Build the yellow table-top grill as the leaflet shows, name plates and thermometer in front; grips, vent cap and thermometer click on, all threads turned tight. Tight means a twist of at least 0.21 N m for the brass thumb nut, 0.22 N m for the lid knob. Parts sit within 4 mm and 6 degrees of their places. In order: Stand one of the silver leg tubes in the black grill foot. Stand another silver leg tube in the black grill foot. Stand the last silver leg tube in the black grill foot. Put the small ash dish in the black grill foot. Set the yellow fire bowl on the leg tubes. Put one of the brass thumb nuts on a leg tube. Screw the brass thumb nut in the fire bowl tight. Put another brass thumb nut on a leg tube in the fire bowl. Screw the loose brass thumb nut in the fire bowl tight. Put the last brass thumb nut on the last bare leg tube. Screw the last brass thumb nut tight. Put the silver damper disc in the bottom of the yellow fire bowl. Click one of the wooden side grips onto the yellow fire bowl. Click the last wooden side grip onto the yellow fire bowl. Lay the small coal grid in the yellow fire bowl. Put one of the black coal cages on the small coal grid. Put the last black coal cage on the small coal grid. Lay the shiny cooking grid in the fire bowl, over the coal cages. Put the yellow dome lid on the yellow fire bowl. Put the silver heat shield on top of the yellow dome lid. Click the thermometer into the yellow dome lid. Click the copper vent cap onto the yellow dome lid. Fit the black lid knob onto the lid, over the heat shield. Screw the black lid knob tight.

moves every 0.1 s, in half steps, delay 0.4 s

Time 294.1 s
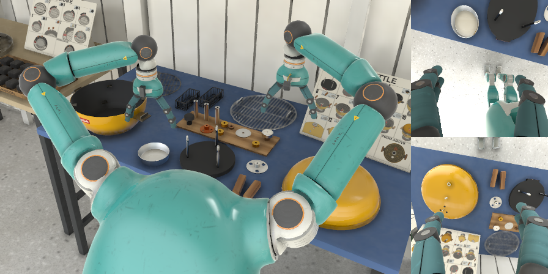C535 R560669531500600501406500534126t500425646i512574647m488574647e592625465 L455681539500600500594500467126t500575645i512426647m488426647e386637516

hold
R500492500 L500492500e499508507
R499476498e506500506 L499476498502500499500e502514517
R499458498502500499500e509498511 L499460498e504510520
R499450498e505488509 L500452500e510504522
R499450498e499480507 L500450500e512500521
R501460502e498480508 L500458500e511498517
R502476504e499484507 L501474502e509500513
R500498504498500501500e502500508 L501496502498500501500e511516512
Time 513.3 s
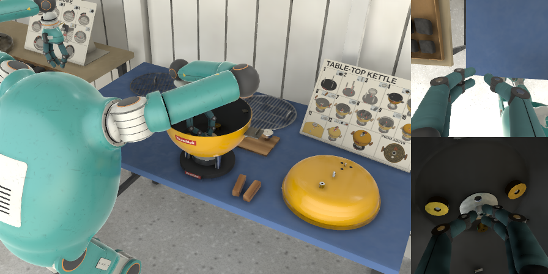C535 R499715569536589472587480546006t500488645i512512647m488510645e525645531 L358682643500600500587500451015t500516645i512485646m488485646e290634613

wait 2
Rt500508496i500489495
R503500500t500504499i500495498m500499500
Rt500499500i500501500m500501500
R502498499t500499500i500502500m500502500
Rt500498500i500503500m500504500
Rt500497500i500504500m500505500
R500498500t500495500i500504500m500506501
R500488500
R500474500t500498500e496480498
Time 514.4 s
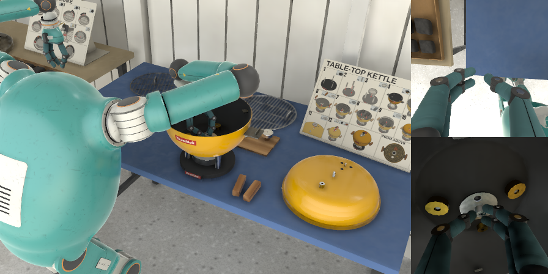C535 R499714569536589472587480546009t500486646i512514647m488510646e525645531 L358682643500600500587500451015t500516645i512485646m488485646e290634613

R500472500m500502500e496470495
R500476500e496472495
R500486500
hold
hold
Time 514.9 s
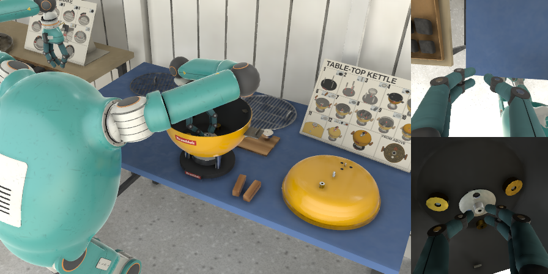C535 R499711569536589472587480546019t500481646i512518647m488516647e525643530 L358682643500600500587500451015t500516645i512485646m488485646e290634613

hold
R506476492501514502500t500496500i500504500m500504500
R516448481504532505500t500488500i500512500m500513500
R532424467508556506500t500480500i500520500m500520500
R546412453511578507500t500475500i500525500m500525500
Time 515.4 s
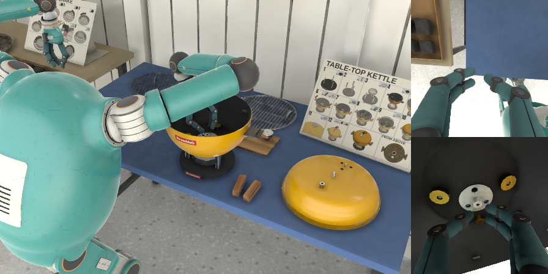C535 R499708569536589472587480546020t500481646i512518647m488518647e524639530 L358682643500600500587500451015t500516645i512485646m488485646e290633613

R553414442514590507500t500474500i500527500m500527500
R555426438518598506500t500473500i500527500m500527500e501480378
R556452434518602500500t500483499i500520499m500520499
R557476431517604499500t500487499
R558490429516606494500
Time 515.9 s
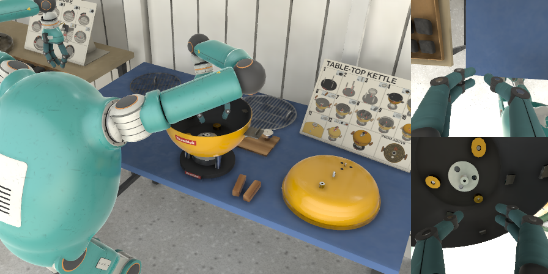C535 R506691561515593466599483498066t500457646i512541647m488541647e526634515 L358682643500600500587499451015t500516645i512485646m488485646e290633613

R559492431517606489500m500502500
R557494431514606485500t500499500
R554498430510606484500t500501500e459518403
R554522433506604482500e458518417
R550552439504598483500e460518432
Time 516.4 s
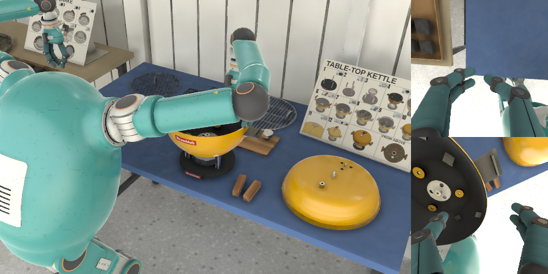C535 R522681542489598483551491414115t500433646i512565647m488564646e524633481 L358682643500600500587499451015t500516645i512485646m488485646e290633613

R536584456501570486500
R519608476501540492500
R507620489499516496500
R502620496e508502509
R498614501e517504520
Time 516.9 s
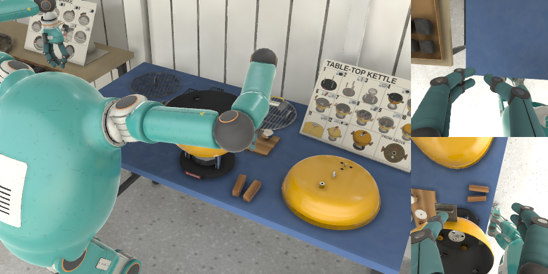C535 R536689525497600500459499409115t500433645i512565646m488565647e513637457 L358682643500600500587499451015t500516645i512485646m488485646e290634613

R497604505502500499500e521502527
R494582505
R492554506
R497526505
R498508501
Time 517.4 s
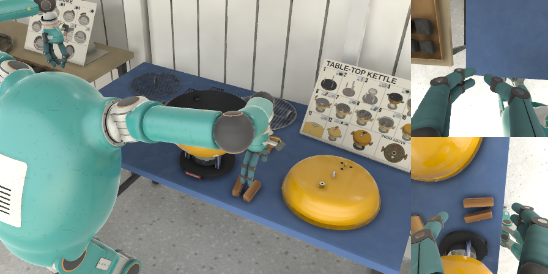C535 R537720523500600500449499414115t500433645i512565646m488565647e513638456 L358682643500600500587500451015t500516645i512485646m488485646e290633613

hold
R500498500
hold
hold
R498518501500502500500t500505500i500495500m500495500
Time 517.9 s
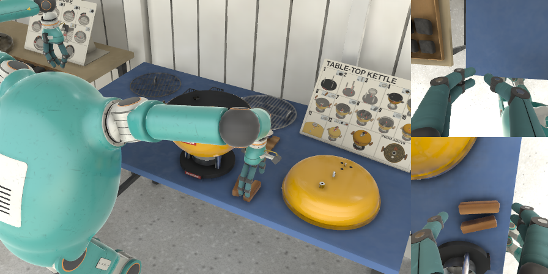C535 R536731524500600500449500414115t500433645i512565646m488565647e516638461 L358682643500600500587500451015t500516645i512485646m488485646e290634613

R497538500
R499542498t500504500i500495500m500495500
R500534500t500502500i500495500m500495500
R500518500t500502500i500494500m500495500
Rt500502500i500494500m500495500
Rt500503500i500494500m500495500
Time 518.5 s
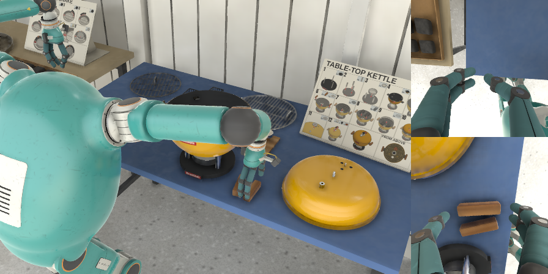C535 R536735524500600500448500415107t500437646i512561646m488562647e517638463 L358682643500600500587500451015t500516645i512485646m488485646e290634613

Rt500504500i500494500m500495500
Rt500504500i500494500m500495500
Rt500504500i500494500m500495500
Rt500504500i500494500m500495500
Rt500499500i500499500m500495500
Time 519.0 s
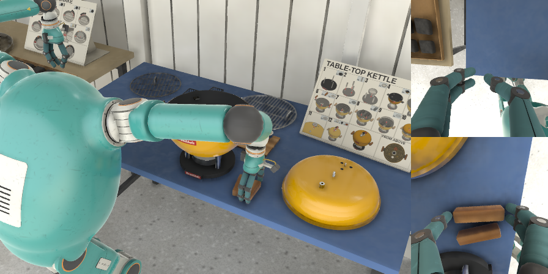C535 R536739524500600500448500415096t500441646i512553646m488555647e519638465 L358682643500600500587500451015t500516645i512485646m488485646e290634613

Rt500501500i500499500m500499500
Rt500513500i500491500m500492500
Rt500525499i500483499m500485499
Rt500532497i500476498m500477498
hold
Rt500532496i500474497m500475497
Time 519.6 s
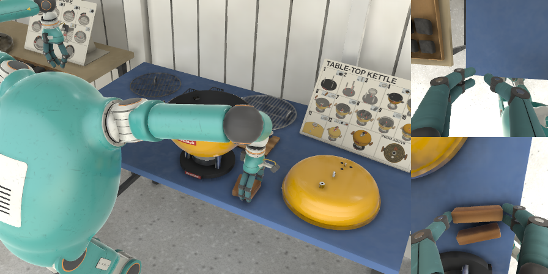C535 R536739524500600500448500415088t500443645i512548646m488548646e519638465 L358682643500600500587500451015t500516645i512485646m488485646e290634613

hold
Rt500532497
R500498500
R502484499
R503462497
R505438496
R506420492
R505406493e475502461
R502392499e478506468
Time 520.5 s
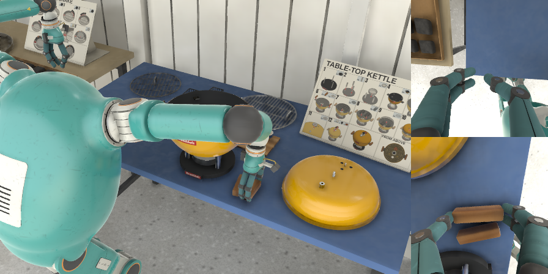C535 R536738524500600500448500415084t500447645i512547646m488548646e518638464 L358682643500600500587500451015t500516645i512485646m488485646e290634613

R498388501e485504479
R498388501e491502489
R501388507e501500502
R501394517e513498518
R499418551498498501500
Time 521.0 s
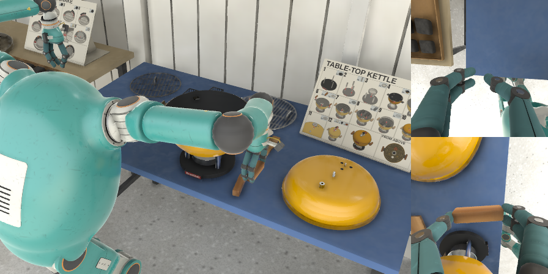C535 R537715523501600501448501415084t500447645i512547646m488548646e512638455 L358682643500600500587500451015t500516645i512485646m488485646e290633613

R496450585
R496476600500498500500
R497496592500498500500
R496512564500498500500
R499522535
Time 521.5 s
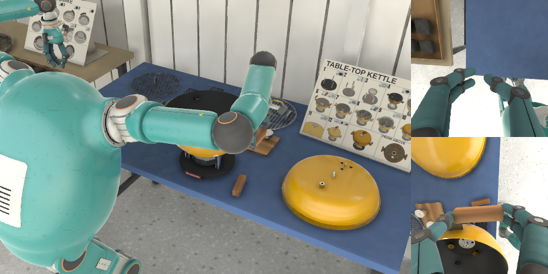C535 R537688525500600500448501415084t500447645i512547646m488548646e514637457 L358682643500600500587500451015t500516645i512485646m488485646e290634613

R499516514
hold
R500500500
hold
hold
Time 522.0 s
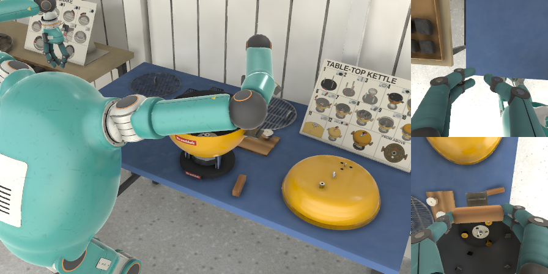C535 R536685547500600500450500414084t500447645i512547646m488548646e522634475 L358682643500600500587500451015t500516645i512485646m488485646e290634613

R503502497
R507504496
R509506495
R508506494
R506506495
R507506496
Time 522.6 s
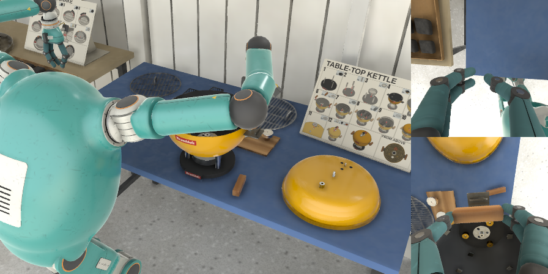C535 R537687548500600500450500414084t500447645i512547646m488548646e522634475 L358682643500600500587500451015t500516645i512485646m488485646e290634613

R507506496
R506504495
R506504495
R507506496
R506508498
